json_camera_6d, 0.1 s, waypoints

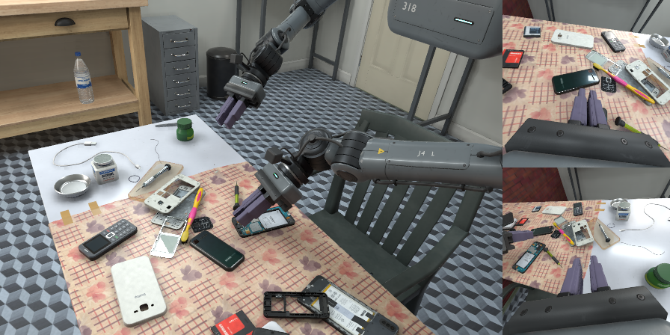R -67 -120 990, -53 82 -24, -80 -37 48, 18. L -18 101 790, -75 66 6, -40 -53 75, 7. Base. Camera 579, 5 -83 -56
{"right": {"position": [-0.067, -0.120, 0.990], "rotation": [-0.301, -0.441, -0.846, -0.796, -0.373, 0.478], "gripper": 0.018}, "left": {"position": [-0.018, 0.101, 0.790], "rotation": [-0.525, -0.537, -0.660, -0.398, -0.530, 0.749], "gripper": 0.007}, "base": [0.000, 0.000, 0.000]}

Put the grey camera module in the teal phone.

{"right": {"position": [-0.068, -0.120, 0.990], "rotation": [-0.301, -0.441, -0.845, -0.796, -0.372, 0.478], "gripper": 0.018}, "left": {"position": [-0.013, 0.095, 0.817], "rotation": [-0.529, -0.542, -0.653, -0.386, -0.532, 0.753], "gripper": 0.000}, "base": [0.000, 0.000, 0.000]}
